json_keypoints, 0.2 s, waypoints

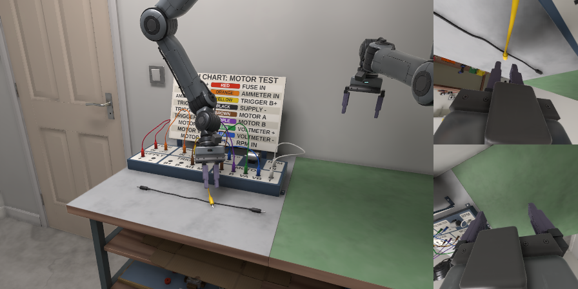R 369 -78 1121, 0 2 -100, 1 -100 -2, 94. L -50 279 919, -41 -33 -85, 63 -78 0, 22. Base. Camera -732 -156 1353, 80 49 -34, 52 -85 1
{"right": {"points": [368.7, -80.6, 1241.3, 368.5, -21.1, 1122.6, 370.1, -135.0, 1120.2]}, "left": {"points": [-0.9, 318.8, 1020.5, -37.3, 262.3, 919.0, -63.7, 295.1, 918.8]}, "base": [0.0, 0.0, 0.000]}

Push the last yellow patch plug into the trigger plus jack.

{"left": {"points": [-9.6, 317.0, 1010.5, -43.0, 258.6, 909.0, -71.0, 290.0, 908.8]}, "base": [-0.1, 0.1, 0.000]}
